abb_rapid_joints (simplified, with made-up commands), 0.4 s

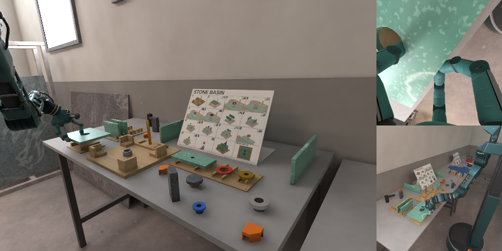R joints -60 33 71 -43 -83 -117, 419 403 65, 13 -2 -99, -99 10 -14, 36, tips 0 -63 151, 7 4 141, -7 4 141. Torso joints 690. Base. Camera -74 -698 383, 78 57 -26, 58 -81 -7
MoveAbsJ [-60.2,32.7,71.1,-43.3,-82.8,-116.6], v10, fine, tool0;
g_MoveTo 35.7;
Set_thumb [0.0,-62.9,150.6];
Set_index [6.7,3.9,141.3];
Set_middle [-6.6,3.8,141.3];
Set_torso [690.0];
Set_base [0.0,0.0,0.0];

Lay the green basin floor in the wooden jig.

MoveAbsJ [-55.5,21.0,98.1,-42.3,-89.8,-130.5], v300, fine, tool0;
g_MoveTo 20.9;
Set_thumb [0.0,3.1,126.8];
Set_index [-15.8,-8.9,120.5];
Set_middle [16.6,-9.7,119.6];
